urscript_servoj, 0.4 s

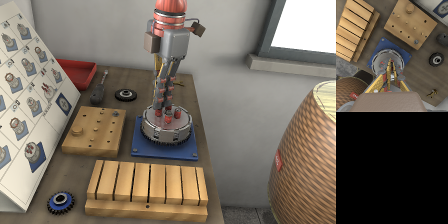R joints -2 10 37 100 -1 33 -44, 526 16 936, 0 -1 -100, 73 -69 1, 6. Torso joints 266. Base. Camera 432 551 1256, 11 -83 -55, -97 -20 12
servoj([-0.0347, 0.1734, 0.6439, 1.7483, -0.0149, 0.5681, -0.7683])
rq_move(244)
set_torso([0.266])
set_base([0.000, 0.000, 0.0000])

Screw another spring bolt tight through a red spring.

servoj([-0.0320, 0.1722, 0.6472, 1.7468, -0.0105, 0.5751, 0.1960])
rq_move(255)
set_base([0.000, 0.000, -0.0001])
